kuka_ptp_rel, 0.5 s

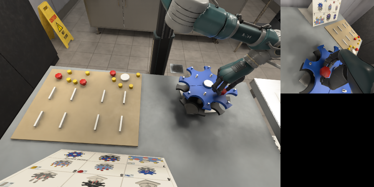R joints 86 0 -102 75 79 -108 162, 519 68 156, 0 8 -100, 7 -99 -8, 31, tips 15 22 125, 25 67 126, 6 68 126, -10 43 56, -22 42 51. Torso joints 822. Base. Camera 808 -357 611, -58 13 -81, 17 98 4

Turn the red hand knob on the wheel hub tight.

PTP_REL {A1 6.98, A2 9.69, A3 -7.96, A4 21.16, A5 -16.72, A6 21.96, A7 -38.67}
GRIP(40.9)
SET_thumb({thumb_x -0.4, thumb_y -5.6, thumb_z 0.3})
SET_index({index_x -0.9, index_y 7.1, index_z 0.2})
SET_middle({middle_x 0.0, middle_y 5.6, middle_z 0.2})
SET_ring({ring_x -0.3, ring_y -0.9, ring_z 3.9})
SET_little({little_x 0.2, little_y -1.4, little_z 4.4})
SET_torso({t1 -2.1})
